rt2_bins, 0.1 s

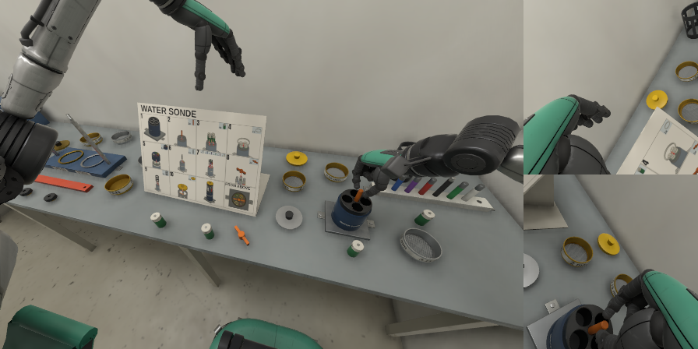R 473 -151 146, -1 -1 -100, 87 49 -2, 6, tips 16 32 124, 18 62 126, 7 44 65, -10 42 58, -22 41 52. L 549 210 362, 0 0 -100, -87 50 0, 96, tips 15 12 123, 21 -106 124, 4 -106 125, -13 -107 122, -28 -104 102. Base. Head 13 38. Camera 142 19 491, 68 18 -71, 22 -97 -3

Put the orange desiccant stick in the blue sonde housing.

0 128 128 131 128 128 128 238 127 128 129 127 127 128 128 128 130 128 127 131 128 127 130 128 128 128 128 128 128 0 128 128 128 128 128 128 128 128 128 128 128 128 128 128 128 128 128 128 128 128
